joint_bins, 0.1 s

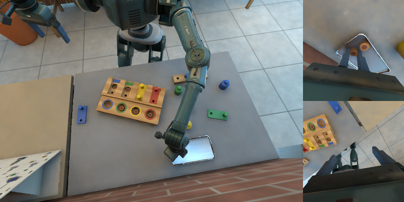R joints 137 49 -106 111 -55 98 -120, 364 -203 315, 0 0 -100, 0 -100 0, 110. L joints 87 33 -109 41 -90 70 -107, 635 416 22, 12 22 -97, -89 46 -1, 23. Torso joints 391. Base. Camera 694 323 728, -36 -13 -92, -28 96 -3

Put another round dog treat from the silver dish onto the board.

128 128 128 128 128 128 128 255 133 130 128 132 128 132 129 40 128 128 128 128
